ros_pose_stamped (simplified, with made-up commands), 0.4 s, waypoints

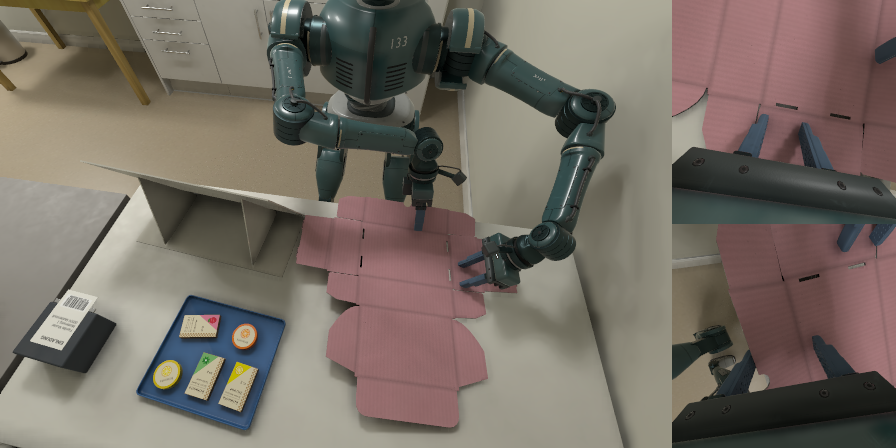R 377 172 37, 25 10 -96, 97 2 26, 77. L 520 294 19, 2 -51 -86, -100 -2 -1, 43. Base. Camera 891 45 738, -54 -10 -83, -16 99 -1
right_pose: {position: {x: 0.3767, y: 0.1724, z: 0.0372}, orientation: {x: 0.689, y: 0.711, z: 0.126, w: 0.055}}
right_gripper: {position: 0.0766}
left_pose: {position: {x: 0.5200, y: 0.2942, z: 0.0190}, orientation: {x: 0.689, y: -0.674, z: 0.194, w: 0.183}}
left_gripper: {position: 0.0433}
base: {forward: 0.0000, left: 0.0000, turn_left: 0.000}

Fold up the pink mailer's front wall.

right_pose: {position: {x: 0.4217, y: 0.1733, z: 0.0668}, orientation: {x: 0.700, y: 0.710, z: 0.074, w: 0.001}}
right_gripper: {position: 0.0501}
left_pose: {position: {x: 0.5172, y: 0.2951, z: 0.0108}, orientation: {x: 0.688, y: -0.677, z: 0.189, w: 0.182}}
left_gripper: {position: 0.0441}
base: {forward: 0.0002, left: 0.0001, turn_left: 0.000}
